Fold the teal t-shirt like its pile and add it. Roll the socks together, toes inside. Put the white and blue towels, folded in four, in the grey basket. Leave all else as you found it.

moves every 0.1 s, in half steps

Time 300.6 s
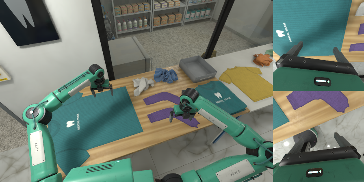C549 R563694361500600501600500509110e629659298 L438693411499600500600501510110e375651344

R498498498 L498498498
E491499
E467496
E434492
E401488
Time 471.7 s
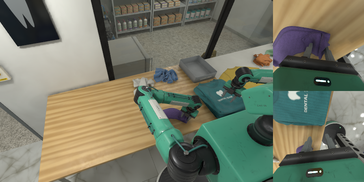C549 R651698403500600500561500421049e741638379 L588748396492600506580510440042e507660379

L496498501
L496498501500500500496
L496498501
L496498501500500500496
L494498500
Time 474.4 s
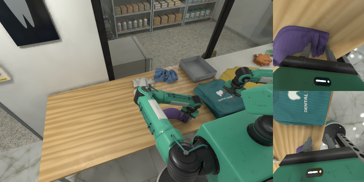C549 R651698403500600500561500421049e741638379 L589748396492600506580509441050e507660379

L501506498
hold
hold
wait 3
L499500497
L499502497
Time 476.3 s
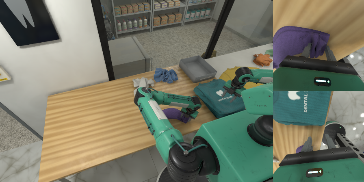C549 R651698403500600500561500421049e741638379 L589750396493600506580509441050e507662378

L498502499498500499495
L496502499
L496502501500500500495
L494502500
L494502500500500500495
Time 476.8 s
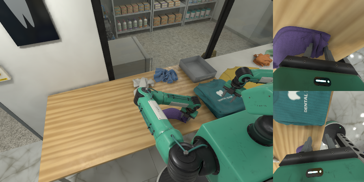C549 R651698403500600500561500421049e741638379 L588750396493600506580509441040e507662378

L493502502
L496502501500500500495
L495502503
L496502501500500500494
L493502502
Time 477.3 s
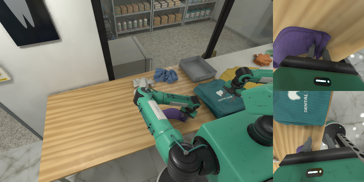C549 R651698403500600500561500421049e741638379 L588750397493600506580509441024e507662378

L494502500499500497495
L493502502
L494502500500500500495
L494502500
L496502501500500500494
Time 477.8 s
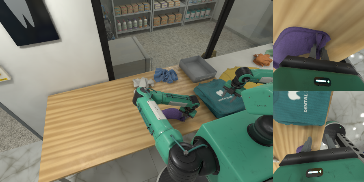C549 R651698403500600500561500421049e741638379 L587750398493600505580509441015e506662378

L495502503
L493502502500500500497
hold
L494502500500498500491
L493502502
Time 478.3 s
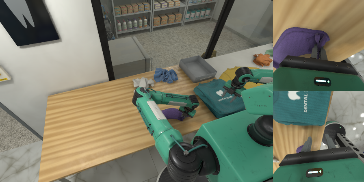C549 R651698403500600500561500421049e741638379 L586750398493600505580509440008e505661378

hold
hold
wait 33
L498496499499500497500
L496494499496500492500
L496492501492500487500
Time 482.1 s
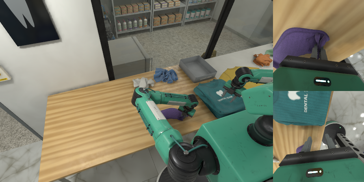C549 R651698403500600500561500421049e741638379 L585749399495600504580506441008e503662377

L496486501488500484500
L494482500486500483500
L493480502486502479500
L495482503484502478500
L493486502484500478500
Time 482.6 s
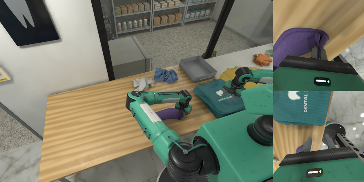C549 R651698403500600500561500421049e741638379 L584745400513599491579484441007e494664372

L493490502484500478500
L493490502484500476500
L491490503484500476500
L490492505484500478500
L490492505484500478500
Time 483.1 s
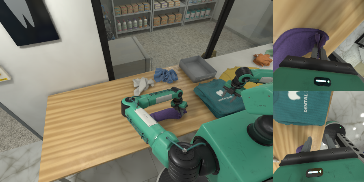C549 R651698403500600500561500421049e741638379 L582743401533591476573459445007e487670366

L490492505484500478500
L491494503484498478500e492524485
L491494503484498478500e494524486
L491496503484496476500e495530484
L491498503486492477500
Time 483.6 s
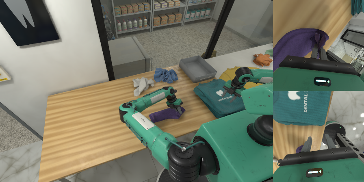C549 R651698403500600500561500421049e741638379 L580741403549580464564439453007e485677362

L491500503486492477500
L492500504486492479500
L491504503486492479500
L491504503486490479500
L492506504488492479500
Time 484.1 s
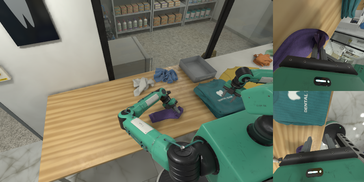C549 R651698403500600500561500421049e741638379 L578742404567562459553422467007e483686356

L493504502491494482500
L496504501492494487500
L496502499494496492500
hold
hold
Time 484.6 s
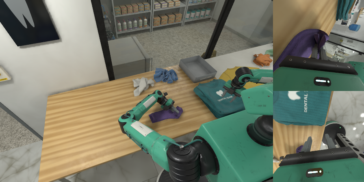C549 R651698403500600500561500421049e741638379 L576743405576550459544414476007e484691353

hold
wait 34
L499498497501500498510
L499496497
L499494497498500499500
L499494497
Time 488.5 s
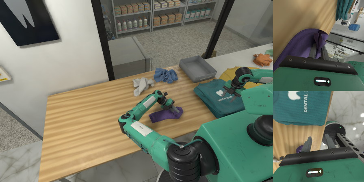C549 R651698403500600500561500421049e741638379 L576743405576550459544413476017e484691353

L499494497500500500508
L499494497
L498494499
L491492503
L483488507
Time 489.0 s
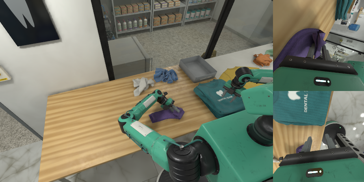C549 R651698403500600500561500421049e741638379 L576742406576550458544413476025e484690353

L473484512
L469480513
L471478512501498503500e488478505
L481478509504498508507
L491478503507496517500
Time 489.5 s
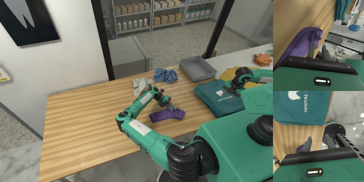C549 R651698403500600500561500421049e741638379 L569737409575552460546415475025e480685354

L498482499510492522512
L499482497511492524500
L499484496511492526514
L503484497512492527500
L503486497513492525505
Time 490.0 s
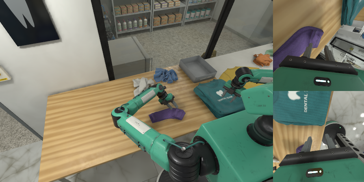C549 R651698403500600500561500421049e741638379 L569733409563572472567431472042e475675355

L501488496511492524500
L502492494511492524504
L504496495511494526500e506458521
L504500495511496526505
L504500495511500526500
